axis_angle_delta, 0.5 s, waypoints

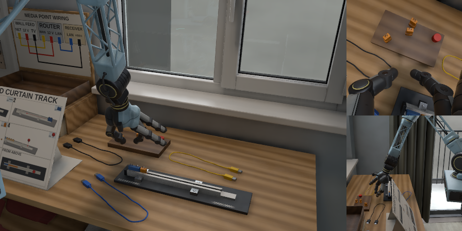R 673 -35 88, 37 15 -92, 51 -86 7, 26, tips 0 -26 176, 30 123 158, 0 23 178, -30 125 157. Camera -115 -736 666, 76 50 -42, 55 -83 1

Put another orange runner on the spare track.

position: 4.2 7.3 0.0; rotation: 0.01 0.01 -1.00 43.4; gripper: 2.6; thumb: 0.0 0.0 0.0; index: 0.0 0.2 -0.2; middle: 0.0 0.0 0.0; ring: 0.0 -0.1 0.1
